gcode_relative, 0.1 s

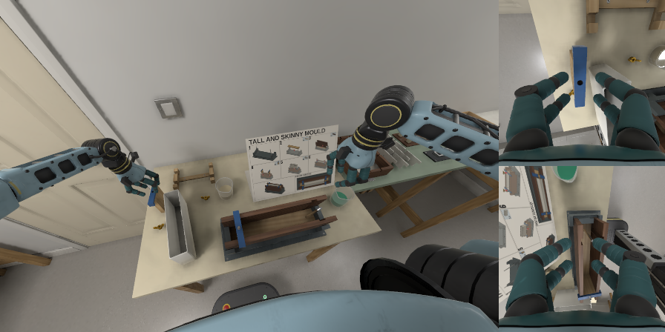R 349 -345 1177, 0 0 -100, -100 0 0, 28, tips 19 -22 131, 19 22 131, -19 22 131, -19 -22 131. L 562 284 1011, -2 -17 -98, -6 -98 17, 36, tips 19 26 131, 19 -26 131, -19 -26 131, -19 26 131. Base. Head -13 50. Camera 129 -18 1572, 62 -15 -77, -23 -97 0

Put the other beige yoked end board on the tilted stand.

T1 G91 G1 X0.0 Y0.0 Z0.0 A0.0 B0.0 C0.0 S28.1
T2 G91 G1 X0.4 Y0.2 Z-6.5 A0.0 B0.0 C0.0 S35.4
